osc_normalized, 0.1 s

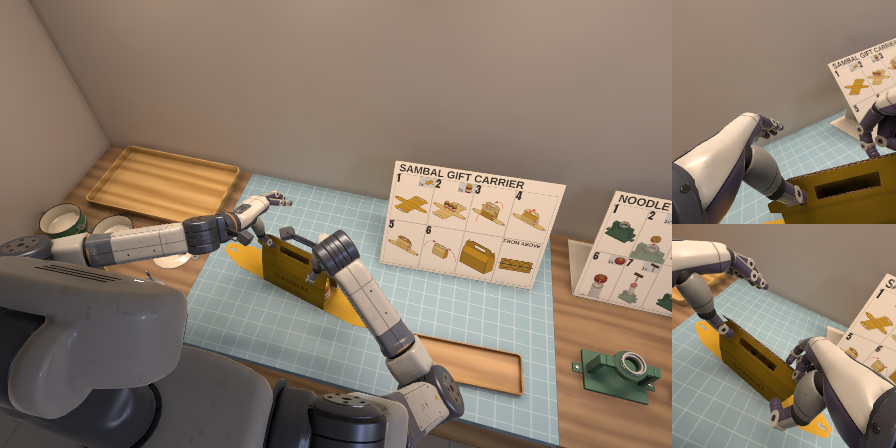R 495 -101 966, -12 32 -94, 98 -10 -16, 37, tips 15 11 114, 15 83 115, 6 43 75, -10 40 66, -22 39 60. L 594 4 987, 26 -46 -85, -91 18 -38, 96, tips 15 9 123, 21 -106 124, 4 -106 125, -13 -107 122, -28 -103 103. Base. Camera -23 -234 1836, 60 9 -80, 15 -99 0

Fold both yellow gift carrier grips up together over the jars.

[-0.001, 0.023, 0.000, 0.000, 0.000, 0.000, 0.21, 0.000, 0.000, 0.000, 0.000, 0.000, 0.000, 0.000, 0.000, 0.000, 0.000, 0.000, 0.000, 0.000, 0.000, 0.000, 0.000, 0.000, 0.000, 0.000, 0.000, 0.000, -1.00, 0.000, 0.000, 0.000, 0.000, 0.000, 0.000, 0.000, 0.000, 0.000, 0.000, 0.000, 0.000, 0.000, 0.000, 0.000, 0.000, 0.000, 0.000]
